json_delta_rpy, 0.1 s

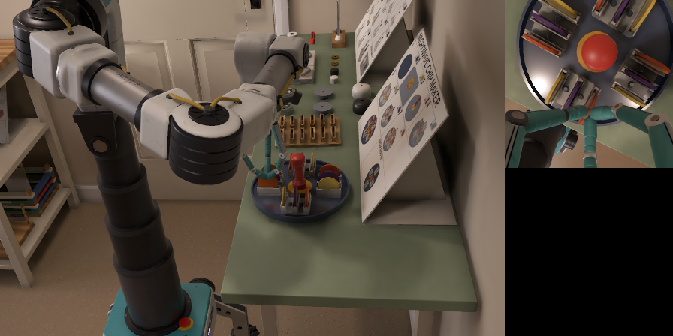R 370 -74 934, 0 2 -100, -8 -100 -2, 1, tips 0 -8 200, 5 4 199, -5 5 199. Base. Camera 498 -1119 1680, -12 81 -57, 99 9 -9

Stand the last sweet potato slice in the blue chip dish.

{"arm": {"position": {"x": 0.1, "y": 0.2, "z": -0.9}, "grip": 0.00}}
